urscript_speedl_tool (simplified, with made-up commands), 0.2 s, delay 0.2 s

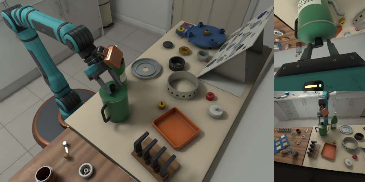R -122 578 543, 51 75 -42, 64 0 77, 48. Base. Camera 765, -3 74 67, 100 5 0

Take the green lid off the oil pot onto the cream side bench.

speedl(in_tool([0.000, 0.000, 0.000, 0.00, 0.00, 0.00]), a=5)
rq_move(206)
set_base([0.000, 0.000, 0.00])
